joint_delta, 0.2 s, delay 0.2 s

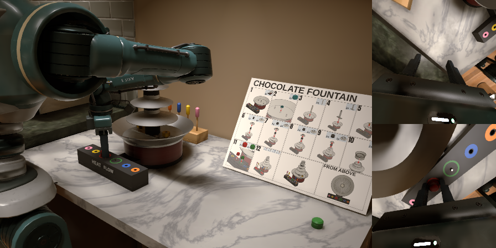R joints 81 14 -108 120 -108 77 144, 275 -5 65, 1 -1 -100, -56 -83 0, 30. L joints 122 64 -124 116 -78 75 -13, 409 280 212, 4 -8 -100, -86 -50 1, 64. Torso joints 505. Base. Camera -318 -813 487, 73 60 -32, 64 -77 1

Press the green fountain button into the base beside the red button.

R501499502497506502497516 L499500500500500499500500 B500500500
